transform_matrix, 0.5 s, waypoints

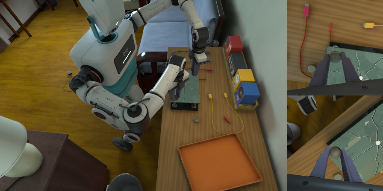R 411 -22 106, 1 0 -100, 54 84 1, 31. L 470 192 108, 0 0 -100, 52 -85 0, 31. Base. Camera 524 -527 861, -31 50 -81, 92 37 -12
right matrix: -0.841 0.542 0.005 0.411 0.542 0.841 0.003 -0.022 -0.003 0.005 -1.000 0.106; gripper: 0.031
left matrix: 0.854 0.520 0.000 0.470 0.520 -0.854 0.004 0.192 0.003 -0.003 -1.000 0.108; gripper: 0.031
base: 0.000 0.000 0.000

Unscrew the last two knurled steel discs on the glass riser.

right matrix: -0.865 -0.501 -0.001 0.410 -0.501 0.865 -0.003 -0.022 0.002 -0.002 -1.000 0.107; gripper: 0.000
left matrix: 0.173 0.985 -0.003 0.470 0.985 -0.173 0.003 0.193 0.002 -0.003 -1.000 0.108; gripper: 0.021
